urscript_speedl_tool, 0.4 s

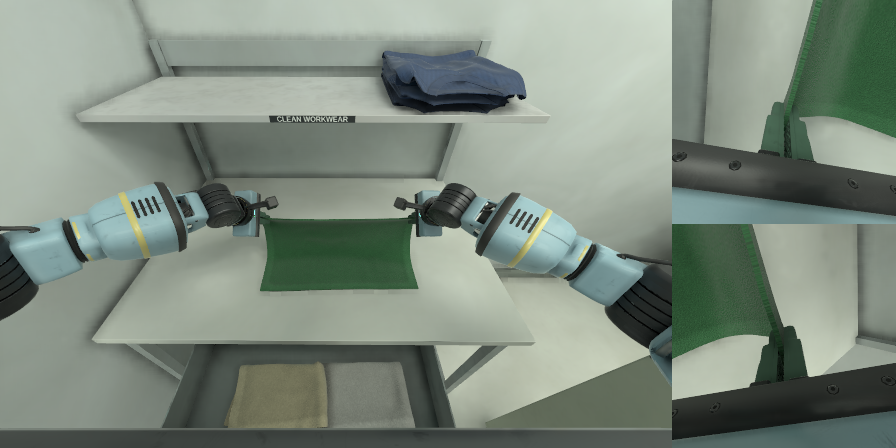R 222 467 521, -8 76 65, 0 -65 76, 3. L -205 467 520, 18 75 64, 0 65 -76, 3. Base. Head 0 43. Camera 1416, 0 68 73, 100 0 0

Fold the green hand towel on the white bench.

speedl(in_tool([-0.002, -0.005, 0.001, 0.00, 0.00, 0.00]), a=5) # right
rq_move(255) # right
speedl(in_tool([0.001, 0.005, -0.001, 0.00, 0.00, 0.00]), a=5) # left
rq_move(248) # left
set_base([0.000, 0.000, 0.000])
set_head([0.00, 0.00])
